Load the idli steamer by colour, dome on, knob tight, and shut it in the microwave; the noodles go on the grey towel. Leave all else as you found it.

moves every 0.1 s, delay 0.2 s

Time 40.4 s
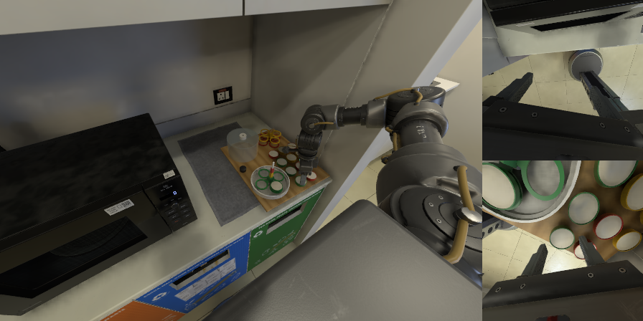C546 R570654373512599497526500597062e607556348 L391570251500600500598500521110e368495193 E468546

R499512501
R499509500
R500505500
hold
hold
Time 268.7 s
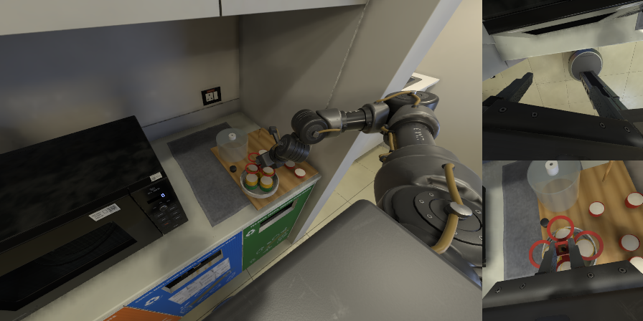C546 R521631376466578553584500555022e605560349 L391569252500600500598500521110e368494193 E468546

R500514500
R500513500
R500513500
R500510500
R500508499
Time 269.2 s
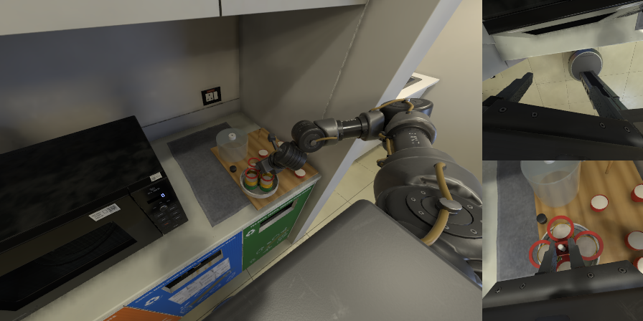C546 R521639377466578553584500555022e606564348 L391569252500600500598500521110e368494193 E468546

R500505499
hold
hold
R500500500
hold
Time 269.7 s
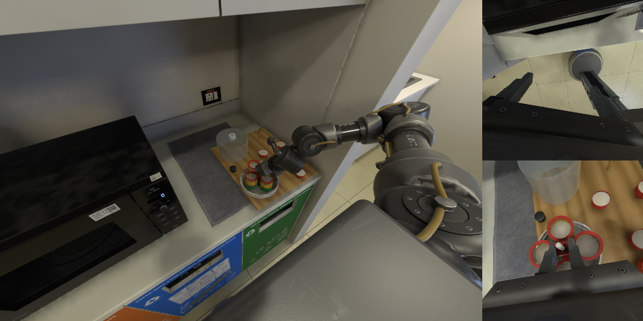C546 R521641376466578553584500555022e606565348 L391569252500600500598500521110e368494193 E468546

hold
hold
R500500500500500500516
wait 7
R501496498
R504492495500500500525
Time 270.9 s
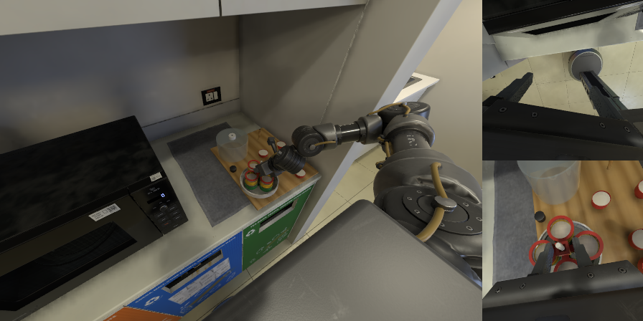C546 R521641376466578553584500555038e606565348 L391569252500600500598500521110e368494193 E468546

R512486491499501500500
R520484489497502499500
R527484492495503498500
R531487500494504497500
R527494516492506496500
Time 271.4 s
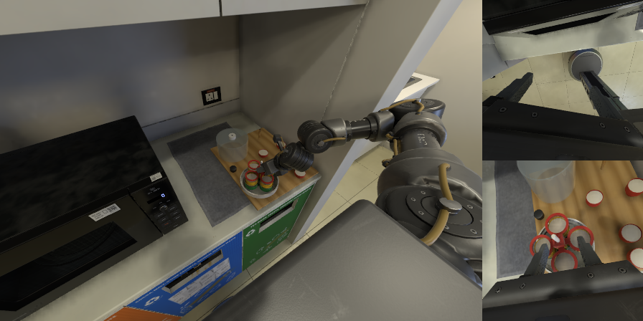C546 R530634373469581550585501552063e611560345 L391569252500600500598500521110e368494193 E468546

R519501530491506495500
R508510542491506495500e483495513
R500517547491506495500
R494521549491506496500
R492524547491506496500
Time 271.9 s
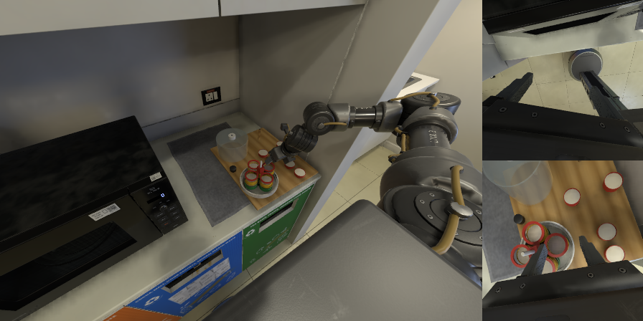C546 R536637391480590539590502543063e608557347 L391569252500600500598500521110e368494193 E468546

R491525547492506496500
R492525546492506495500
R492523543493505496500
R492521537494505496500
R494515527495503497500
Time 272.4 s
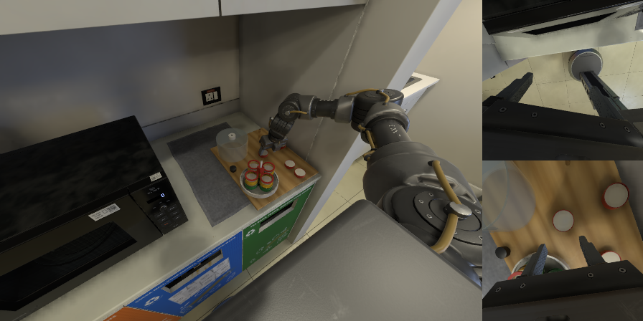C546 R532649412489595528594501534063e586562358 L391569252500600500598500521110e368494193 E468546

R497509517497502498500
R499504508
hold
hold
hold
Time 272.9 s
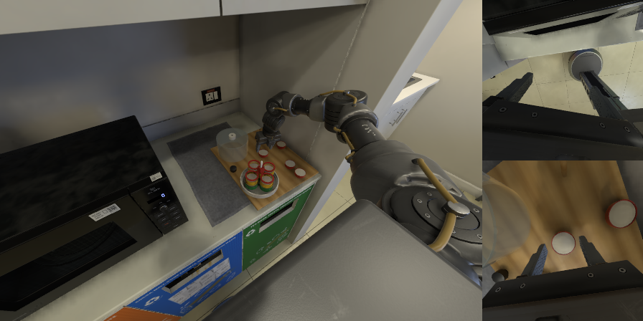C546 R530653420492597523595500531063e574564362 L391569252500600500598500521110e368494193 E468546

hold
hold
hold
hold
R501503500
R501507500
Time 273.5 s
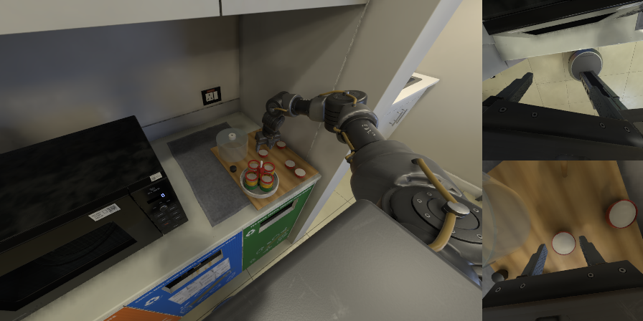C546 R530653420492597523595500531063e574564362 L391569252500600500598500521110e368494193 E468546

R500512499
R499513499
R500512500
R500509500
R501505500
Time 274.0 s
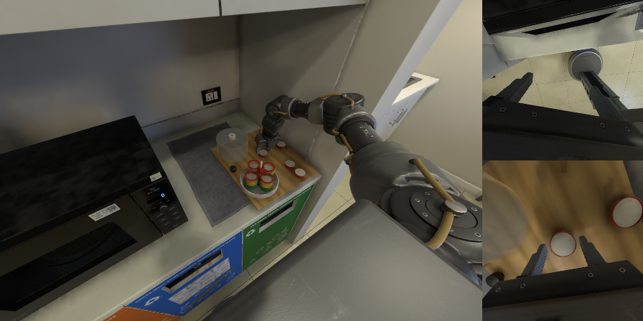C546 R530658420492597523595500531063e573567362 L391569252500600500598500521110e368494193 E468546

R500501500
hold
R500500500500500500485
hold
hold
hold
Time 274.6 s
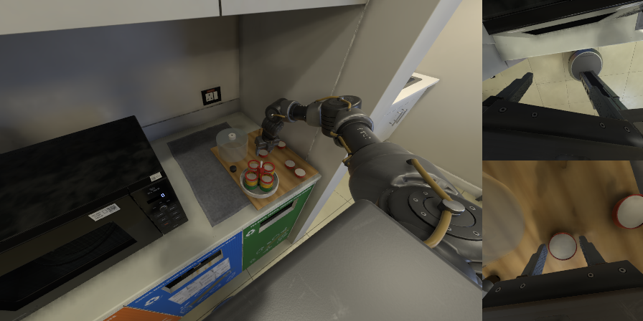C546 R530660420492597523595500531061e572568362 L391569252500600500598500521110e368494193 E468546

hold
hold
R500495500
R499490499
R497481495500502500500
R494475490500504500500
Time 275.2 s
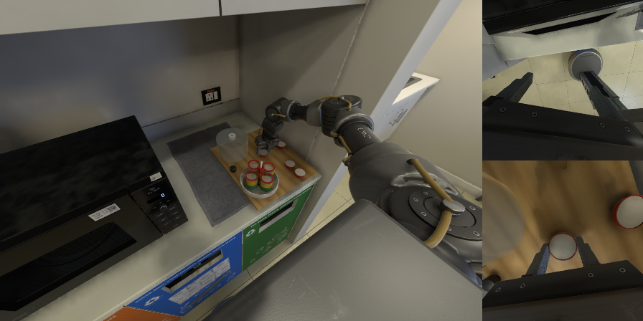C546 R530657420492597523595500531051e573567361 L391569252500600500598500521110e368494193 E468546

R487471481500506500500e504483502
R481470472500509500500
R476470464500512500500
R474472461499513500500e492484503
R472473459499514500500e483475505
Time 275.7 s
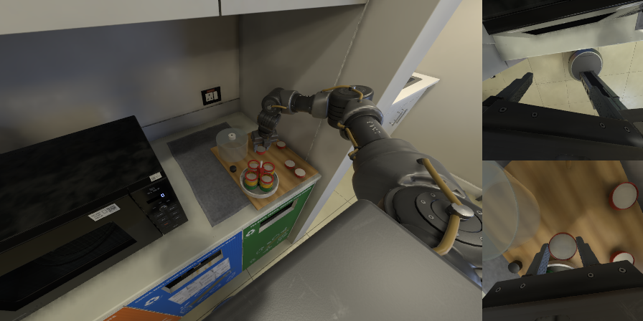C546 R523644409495597525598500518051e576559362 L391569252500600500598500521110e368494193 E468546

R473474459499514499500e476467505 Le500498500
R474476457499514499500e472463504
R477479456499514499500e470463502
R484487455500514500500e472468500
R492497455499514500500e476475499
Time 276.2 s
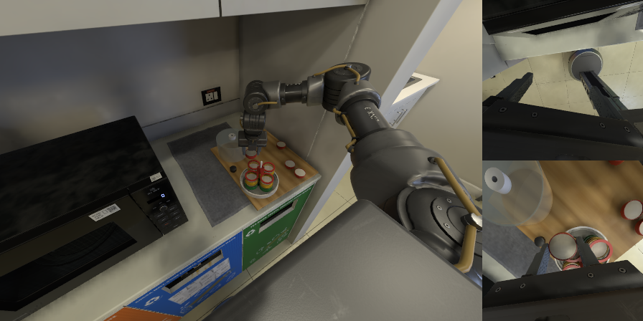C546 R509630386502597525600500491051e565544364 L391569252500600500598500521110e369494193 E468546

R503508460499514500500e482483499
R511515469499512500500e489492499
R513515480499509500500
R512512489499505500500
R507506495
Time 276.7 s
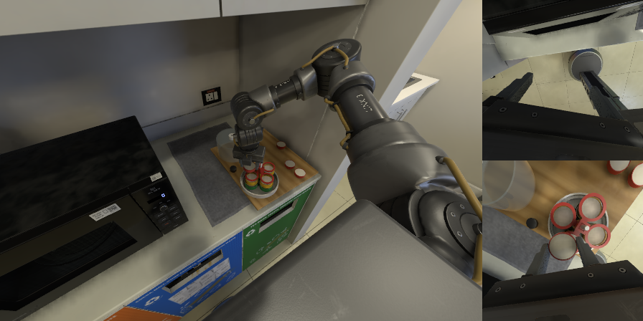C546 R511634370506597524596500472051e558537363 L391569252500600500598500521110e369494193 E468546

R503503498500501500500
hold
hold
hold
hold
